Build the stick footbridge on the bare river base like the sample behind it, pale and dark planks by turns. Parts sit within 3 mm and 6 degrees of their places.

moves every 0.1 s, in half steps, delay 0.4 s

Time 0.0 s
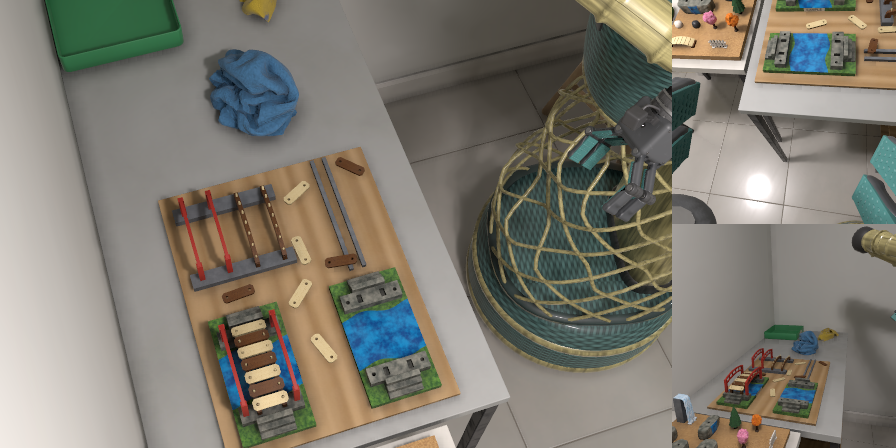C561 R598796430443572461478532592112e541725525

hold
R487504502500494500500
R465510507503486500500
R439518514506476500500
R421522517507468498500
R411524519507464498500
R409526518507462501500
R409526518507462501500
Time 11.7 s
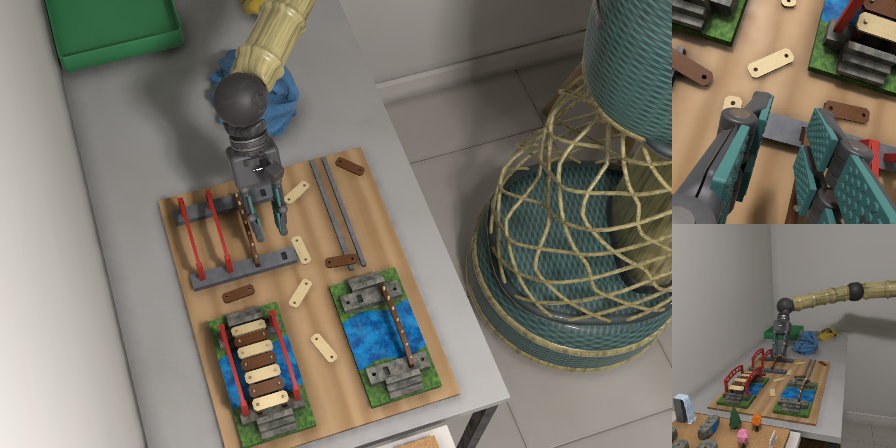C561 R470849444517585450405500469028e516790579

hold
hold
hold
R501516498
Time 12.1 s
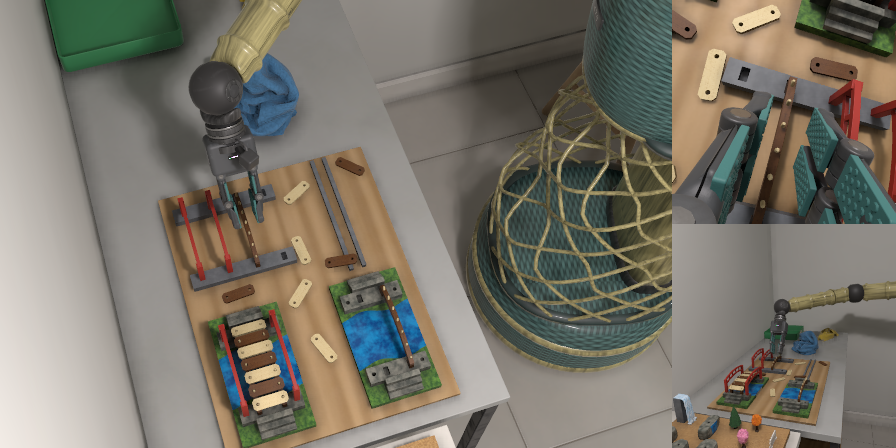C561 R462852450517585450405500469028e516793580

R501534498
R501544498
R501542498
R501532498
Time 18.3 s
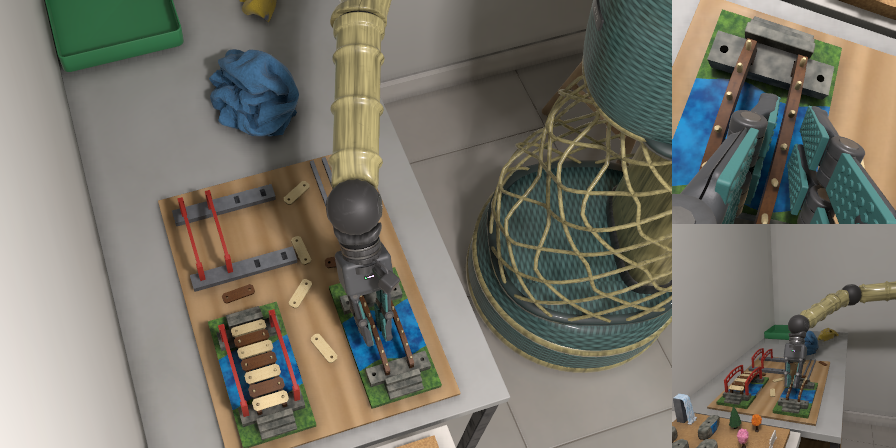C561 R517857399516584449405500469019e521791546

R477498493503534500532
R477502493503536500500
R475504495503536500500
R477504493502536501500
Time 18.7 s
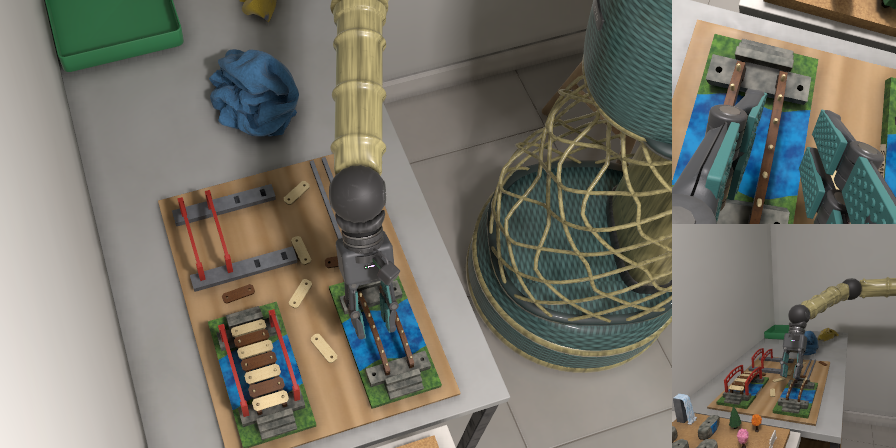C561 R516848398511585449402500478050e520784546

R477506493503536503500
R477506493504536501500
R475506495503538500500
R475508495503536500500
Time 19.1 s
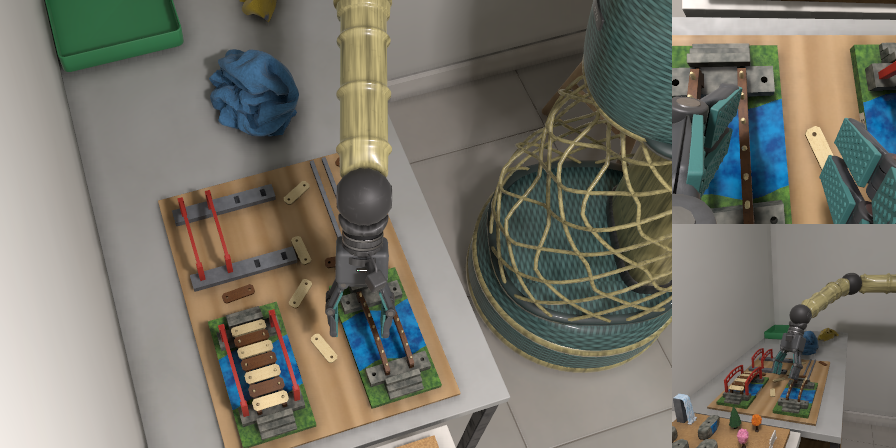C561 R510849397498586449400500505069e521777544

R475508495503536500500
R477510493504536498500
R480510493504536498500
R475510495503536500500
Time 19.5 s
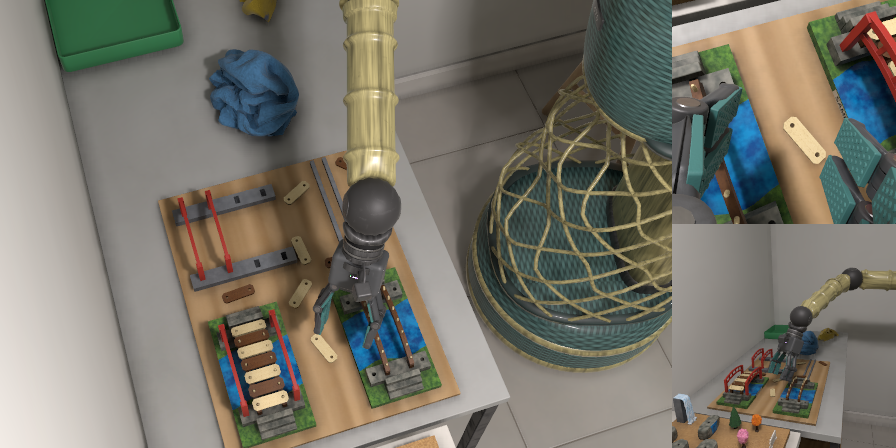C561 R506850396486587453404500529069e523770539

R477514496503536500500
R478518495501534498500
R484522494501528498500
R484524497503522500500
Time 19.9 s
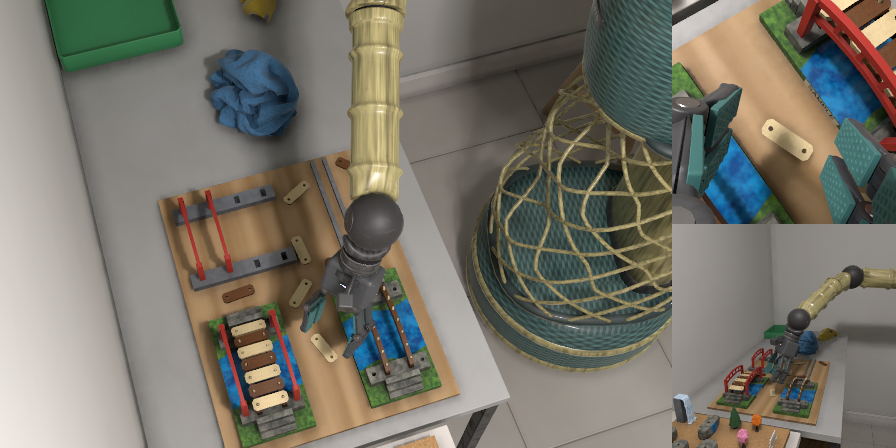C561 R500852395475588461416500554069e526767532

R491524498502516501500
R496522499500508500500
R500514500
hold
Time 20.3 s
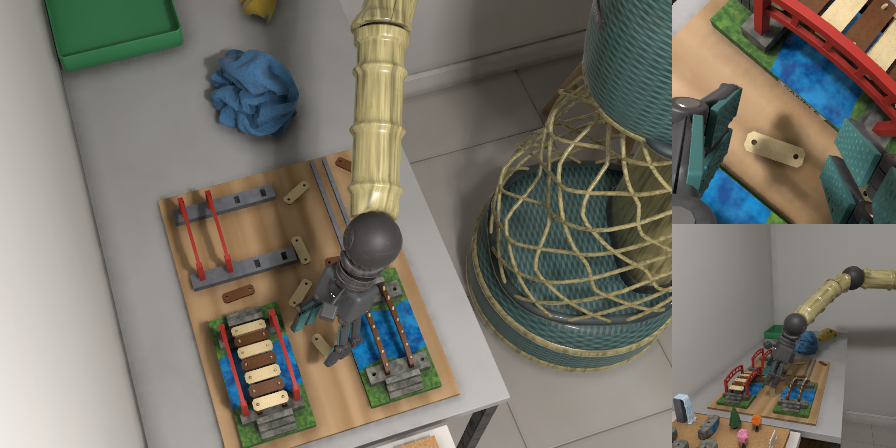C561 R495857393467589470434500575069e529768525

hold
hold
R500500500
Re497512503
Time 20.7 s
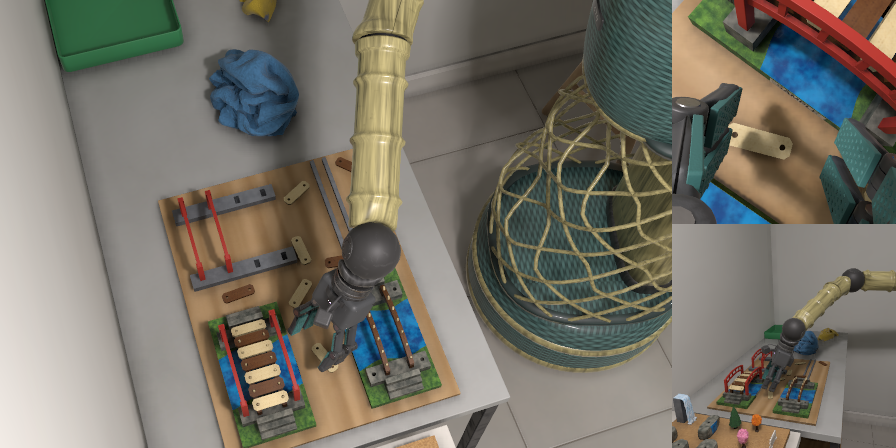C561 R494861393465590472438500578069e530771522

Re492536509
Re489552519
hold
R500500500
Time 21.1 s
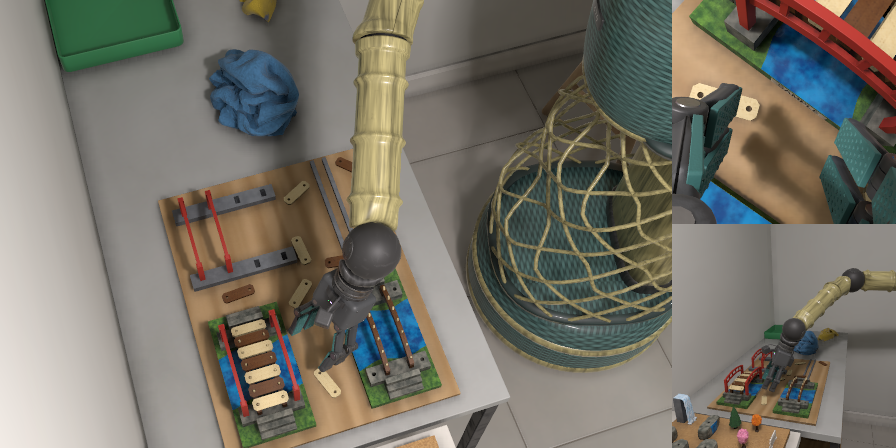C561 R494861393465590472438500578069e530771522

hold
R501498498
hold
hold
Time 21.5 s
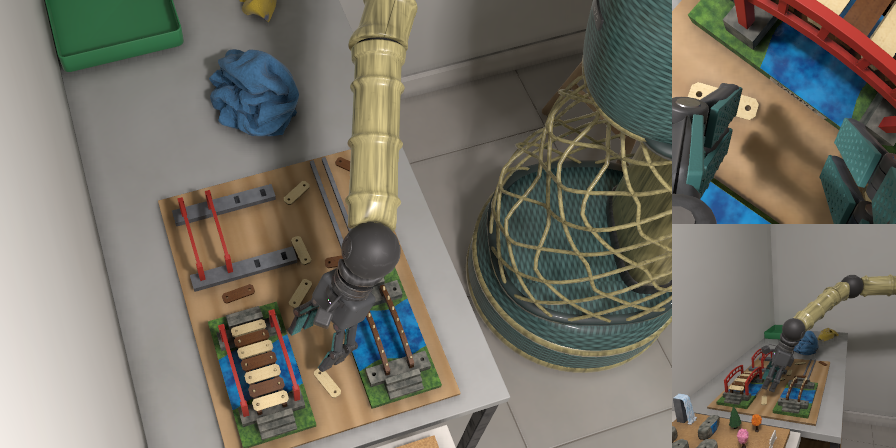C561 R494861393465590472438500578069e528779524

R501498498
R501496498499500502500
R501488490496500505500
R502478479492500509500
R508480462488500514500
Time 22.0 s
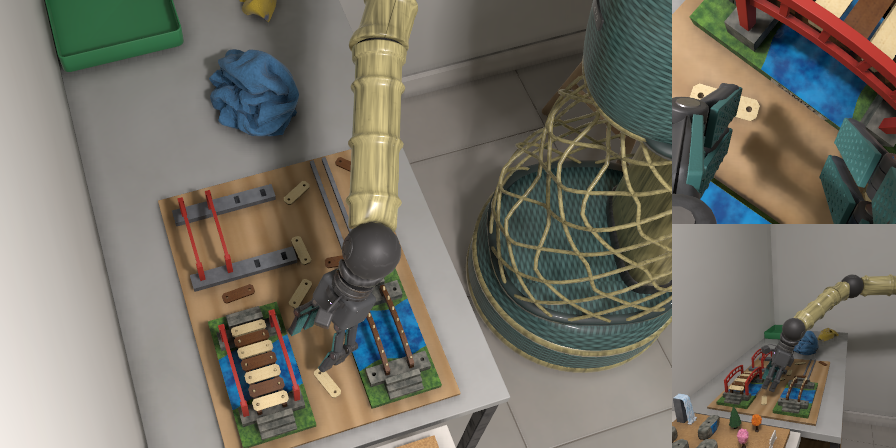C561 R494861393465590472438500578069e529778524

R511488457486500517500
R508498457487500518500
R504506467489502517500
R503514481492502509500
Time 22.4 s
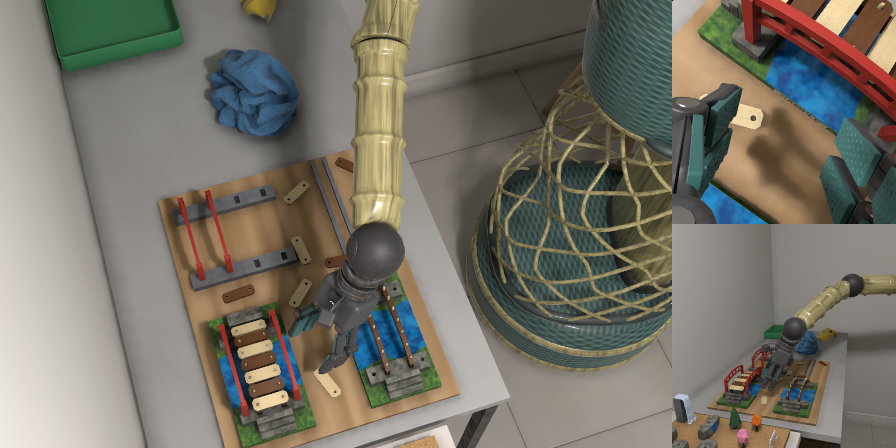C561 R495858391462587469437500578069e529777523

R502516491
R501512498499500502500
hold
hold
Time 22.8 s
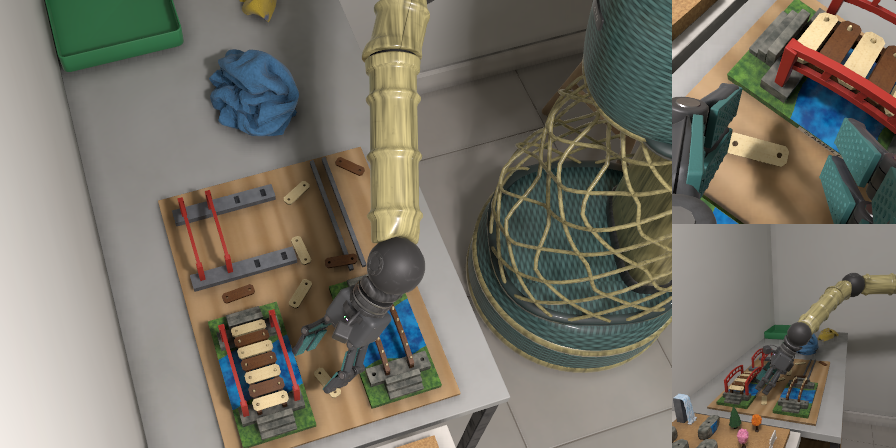C561 R496857382453580463438500578069e532777518

hold
hold
hold
hold
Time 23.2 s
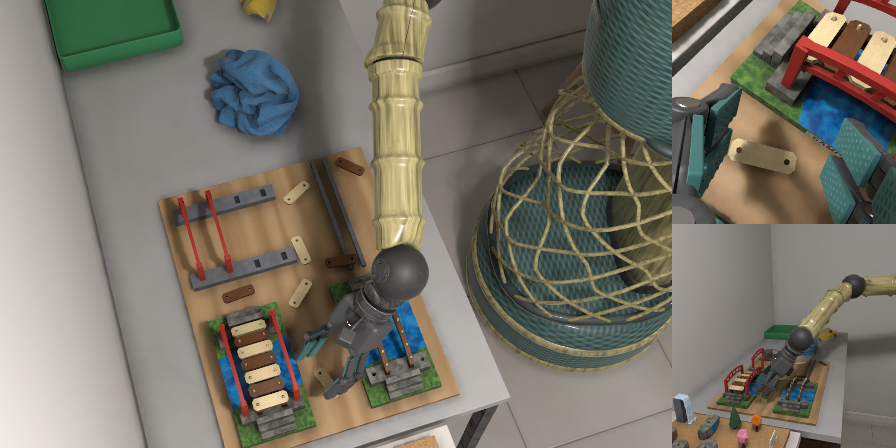C561 R496860381450577461438500579069e532778517

hold
hold
hold
R499500502
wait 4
R501500498
Re492564522
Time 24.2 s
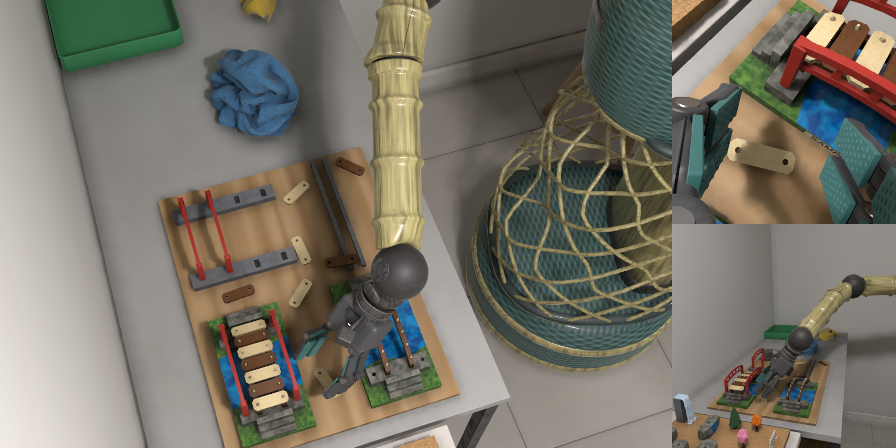C561 R496860381450577461438500579069e532778517

hold
Re489610535
hold
R500498500
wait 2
R501508496
R503524487e500638521
R503532484e515734531
R495536493
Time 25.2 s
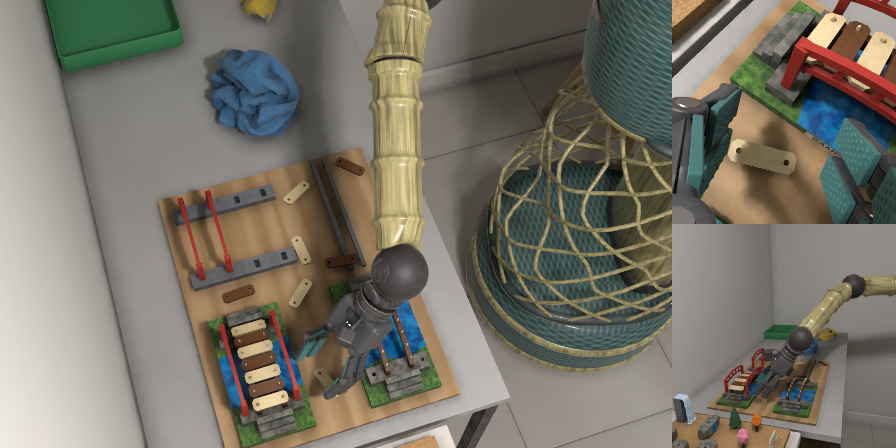C561 R496860381450577461438500579069e532778517

R490530502499502502500
hold
R500498500
hold
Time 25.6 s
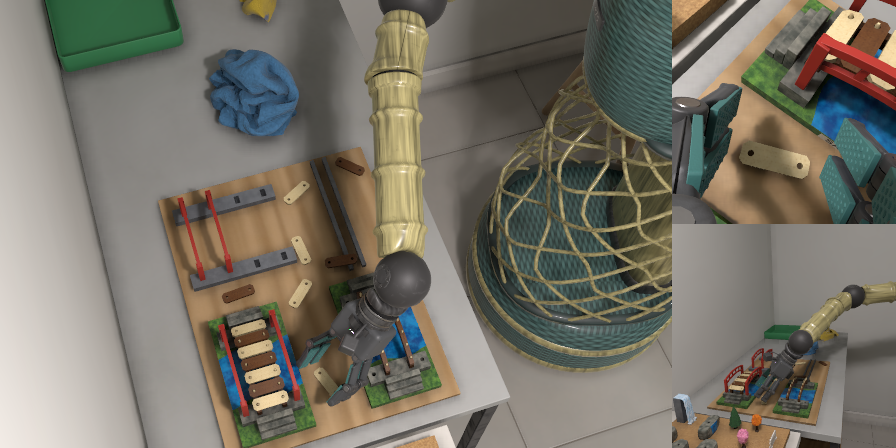C561 R498863378451578460437500578069e533795519

hold
hold
hold
R501498498
